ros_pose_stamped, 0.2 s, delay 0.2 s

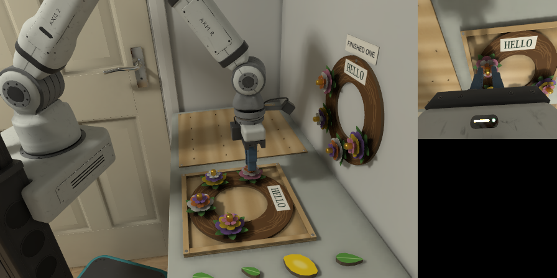R 157 -514 55, 0 -1 -100, -91 -42 0, 19. Base. Camera -473 -663 499, 81 33 -50, 33 -94 -8
pose: {position: {x: 0.1570, y: -0.5137, z: 0.0553}, orientation: {x: 0.841, y: -0.541, z: 0.001, w: 0.002}}
gripper: {position: 0.0187}
base: {forward: 0.0000, left: 0.0000, turn_left: 0.000}

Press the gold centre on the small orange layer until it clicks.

pose: {position: {x: 0.1566, y: -0.5129, z: 0.0661}, orientation: {x: 0.841, y: -0.541, z: 0.002, w: 0.003}}
base: {forward: 0.0002, left: 0.0000, turn_left: 0.000}
